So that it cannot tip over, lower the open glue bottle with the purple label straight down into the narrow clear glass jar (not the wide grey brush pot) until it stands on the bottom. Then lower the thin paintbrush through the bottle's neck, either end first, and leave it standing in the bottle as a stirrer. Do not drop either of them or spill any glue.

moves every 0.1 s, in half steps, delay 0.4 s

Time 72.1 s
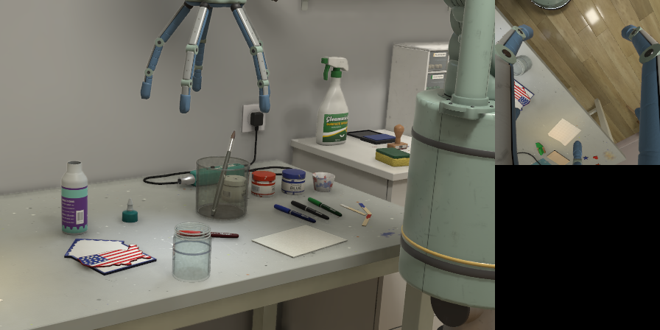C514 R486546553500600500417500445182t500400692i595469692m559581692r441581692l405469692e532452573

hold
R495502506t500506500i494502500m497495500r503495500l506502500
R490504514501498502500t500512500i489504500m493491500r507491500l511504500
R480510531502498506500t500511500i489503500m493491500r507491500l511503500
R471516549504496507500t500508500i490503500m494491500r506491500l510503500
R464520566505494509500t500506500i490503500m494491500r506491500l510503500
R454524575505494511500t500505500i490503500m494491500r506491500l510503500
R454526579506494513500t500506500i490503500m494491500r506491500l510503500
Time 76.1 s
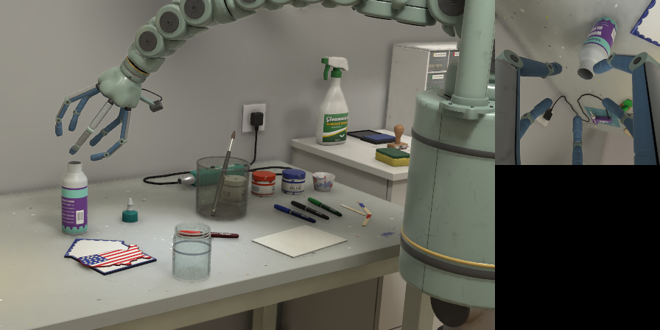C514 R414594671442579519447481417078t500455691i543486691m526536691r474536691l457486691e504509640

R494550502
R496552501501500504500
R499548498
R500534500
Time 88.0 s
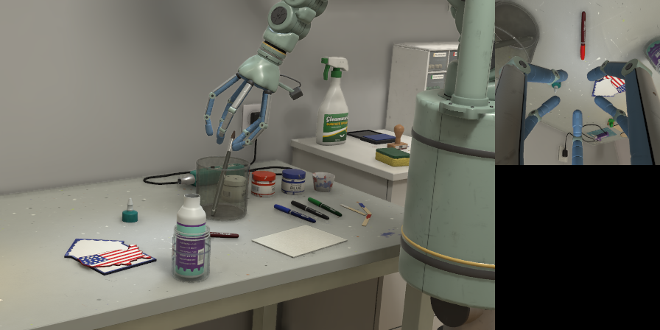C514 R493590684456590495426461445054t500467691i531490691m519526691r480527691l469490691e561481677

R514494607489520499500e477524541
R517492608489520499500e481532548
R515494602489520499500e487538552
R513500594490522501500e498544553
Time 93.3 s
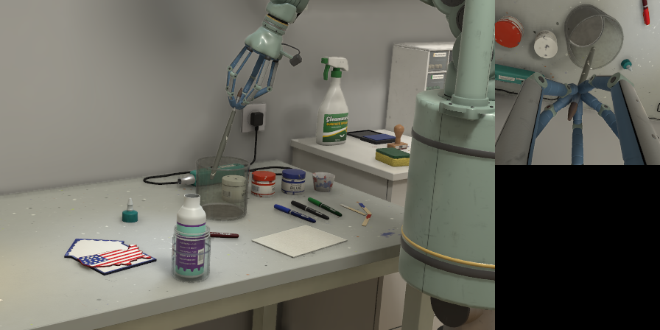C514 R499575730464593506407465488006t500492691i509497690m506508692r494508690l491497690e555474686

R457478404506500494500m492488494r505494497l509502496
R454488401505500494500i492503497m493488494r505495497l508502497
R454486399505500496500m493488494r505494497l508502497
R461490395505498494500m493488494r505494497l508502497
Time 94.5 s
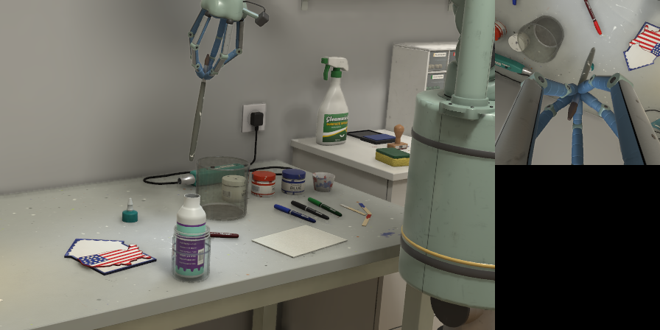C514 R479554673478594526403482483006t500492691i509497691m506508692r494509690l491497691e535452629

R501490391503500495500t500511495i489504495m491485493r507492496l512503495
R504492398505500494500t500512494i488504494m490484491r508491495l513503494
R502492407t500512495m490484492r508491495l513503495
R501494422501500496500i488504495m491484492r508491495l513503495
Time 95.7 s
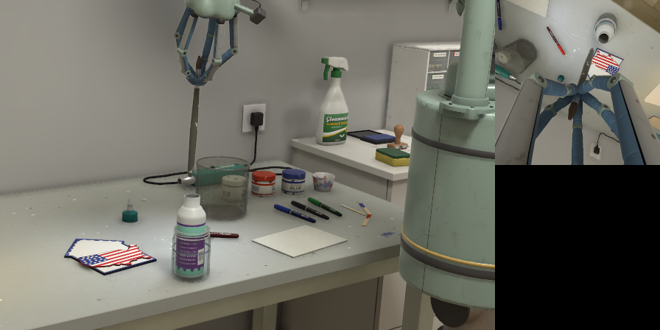C514 R479549620485593534402491482006t500492691i509497690m505508692r494508690l491497691e537454588

R498504492499500498500m493487494r505495498l508501497
R497512482496500495500m493487494r505495497l508501497
R495524478496500495500m493487494r505495497l508501497
R496532480496500495500m493487494r505495497l508501497
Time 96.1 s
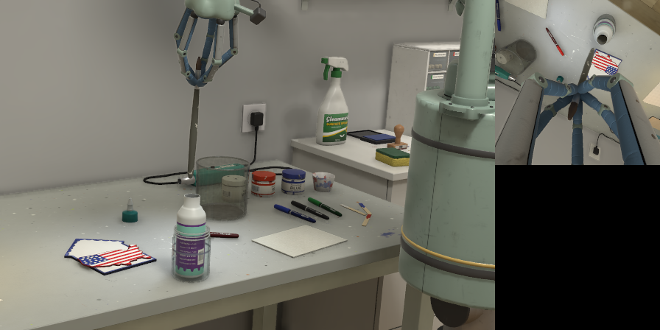C514 R479549620485593533402491482006t500492691i509497691m506508692r494509691l491497691e537454588

R498536488m493487494r505495497l508501497
R501540496497500499500m493487494r505495497l508501497
R502550499m493487494r505495498l508501497
R500562500m493487494r505496498l508501497
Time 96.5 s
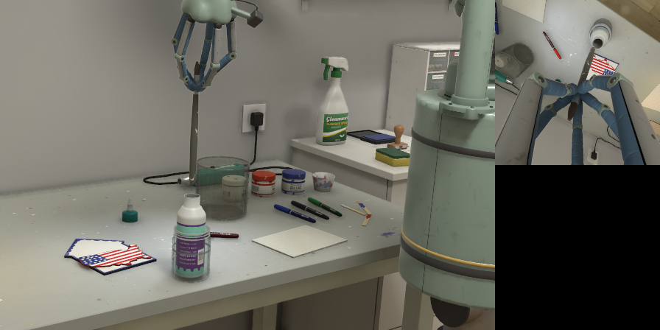C514 R478553617488594532402493482006t500492691i509497691m506508692r494509691l491497691e534457588

R500572500m493487494r505495498l508501497
R500578500t500510495i490503496m492485492r506494496l510502496
R500580500t500512495i489504496m491484492r507493496l511502496
R503582501t500513495i488504495m490483491r508491495l513503495
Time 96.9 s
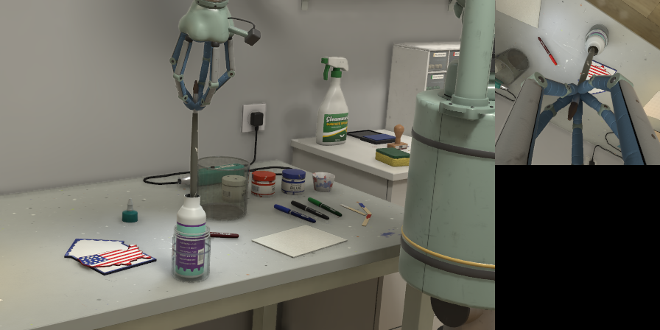C514 R478563615489595531402495482006t500492691i509497691m506508692r494509691l491497691e531463587

R500572500m491483491r508492495l513503494
R500558500m491483492r508492496l512502495
R500544500m491483492r508492496l512502495
R500530500m491483492r508492496l512502495
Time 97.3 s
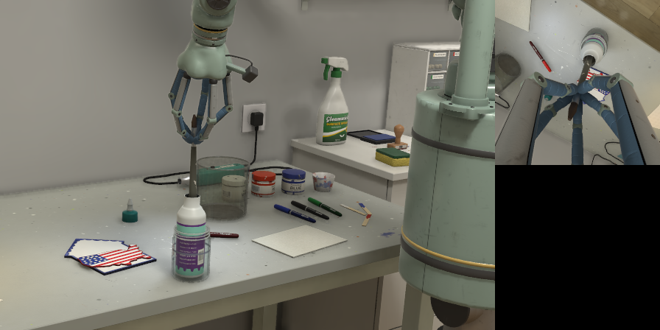C514 R478580615489595531402495482006t500492691i508497691m505507692r494508690l491497691e526474587

R500520500m491483491r508492495l512502495
R500516500m491483491r508492495l512502495
Rm491483491r508492495l512502495
Rm491483492r508492496l512502495
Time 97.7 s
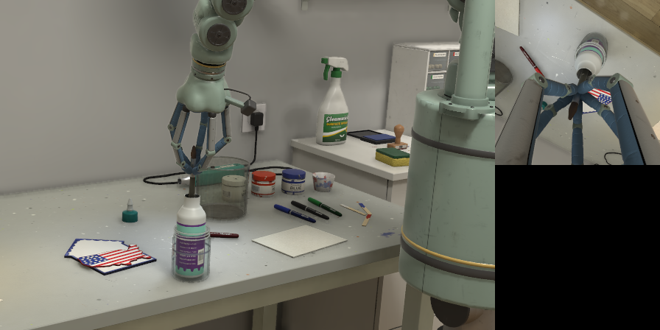C514 R478592615489595531402495482006t500492691i508497691m505508692r494508691l491497691e524481587

Rm491483492r508492496l512502495
Rm491483492r508492496l512502495
Rt500509496i491503496m493487494r506494497l509502496
Rt500503499i497501499m498496498r502498499l503501499
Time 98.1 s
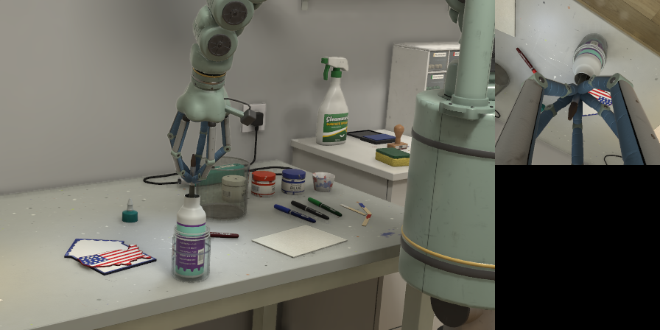C514 R478594615489595531402494482006t500492691i508497691m505507691r494508690l491497691e523482587

Rt500499500i501500500m500501500r500501500l499500500
Rt500499500m501501500r499501500l499500500
Rt500498500i502499500m501501500r499501500l499500500
Rt500498500i503499500m501502500r499502500l498499500
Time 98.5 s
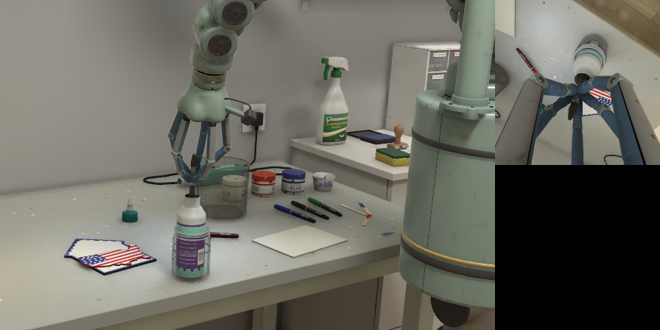C514 R478594615489595531402494482006t500492692i508497691m505507691r494508690l491497691e523482587

Rt500493500i506498500m503504500r497504500l495498500
Rt500489499i511497500m506508499r493509500l489497500
Rt500485500i515495501m509512500r491513501l485495501
Rt500484500i517495501m510514500r489515501l483495500
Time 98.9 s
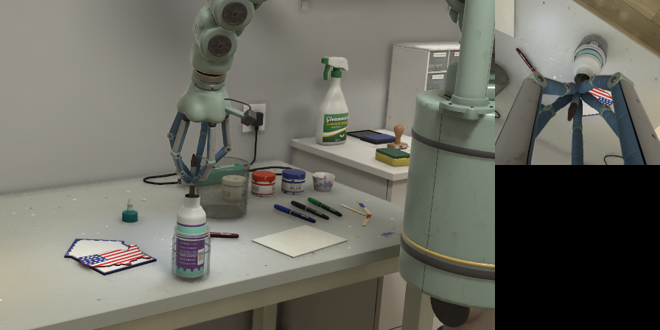C514 R478595615489595530402494482011t500490692i510497691m507509692r493510691l489496691e523483587

Ri510497500r493509500l490497500
Rr498503500
Ri501500500
hold
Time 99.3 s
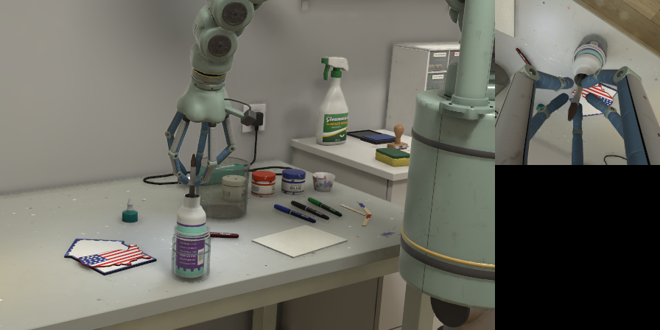C514 R478595615489595530402494482038t500475692i524492691m514520691r484521691l476492692e523483587

hold
R500492500
R500478500
R500458500
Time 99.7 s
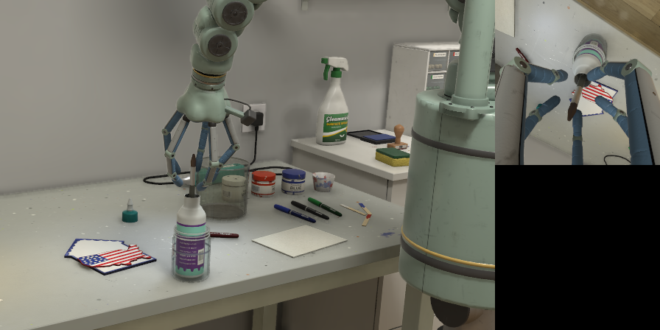C514 R478595615489595530402494482054t500467692i531490691m520527691r480527692l469490691e523483587

R500442500
R502432499
R504428499
R512426498
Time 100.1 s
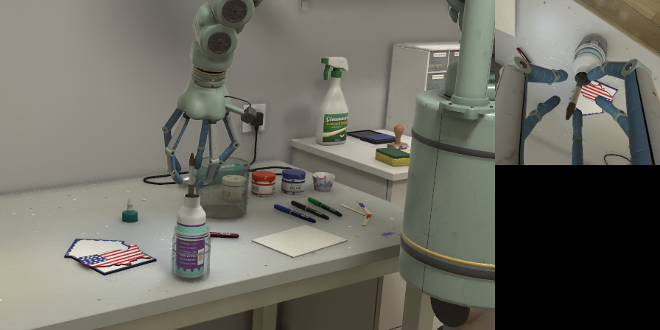C514 R478591615489595530402494482054t500467692i531490691m520527691r481527692l469490691e524479587

R525432499
R531446499
R527456500
R519472500
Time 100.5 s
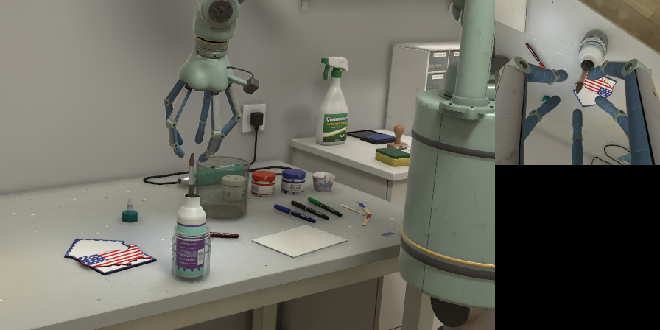C514 R479576615488595530402494482054t500467692i531490691m520527691r481527692l469490691e530468586

R510482499
hold
hold
hold
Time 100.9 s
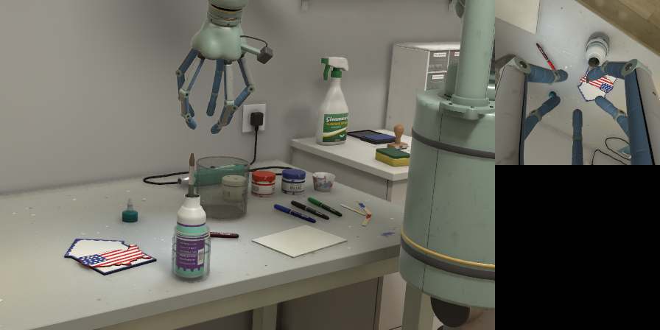C514 R485565615488595530402494482054t500467692i531490691m520527691r481527692l469490691e536460584

hold
hold
hold
hold
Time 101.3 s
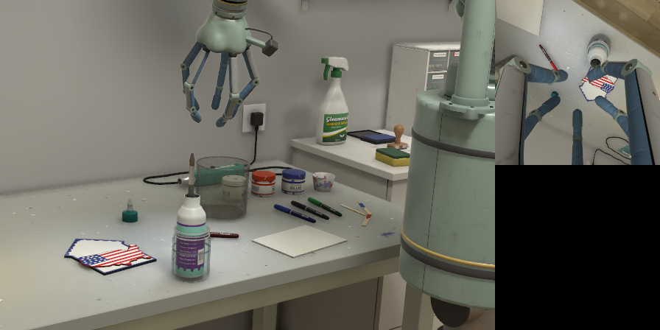C514 R485564615489595530402494482054t500467692i531490691m520527691r481527692l469490691e537459584

hold
hold
hold
hold
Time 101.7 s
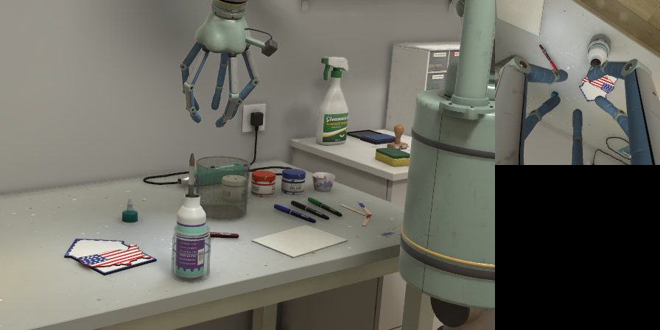C514 R485564615489595531402494482054t500467692i531490691m520527691r481527692l469490691e537459584

hold
hold
hold
hold
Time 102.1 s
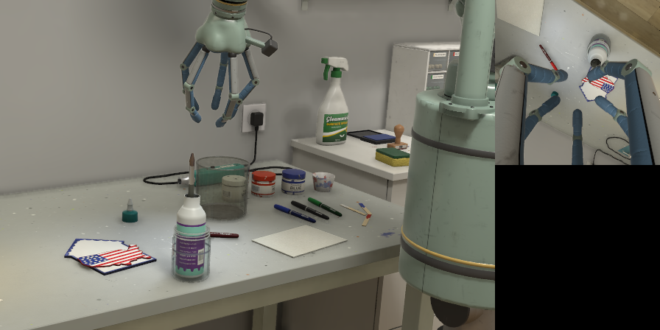C514 R485564615489595531402494482054t500467692i531490691m520527691r481527692l469490691e537459584

hold
hold
hold
hold
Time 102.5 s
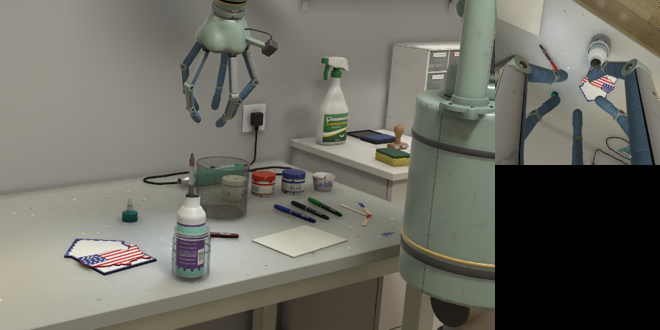C514 R485564615489595531402494482054t500467692i531490691m520527691r481527692l469490691e537459584

done
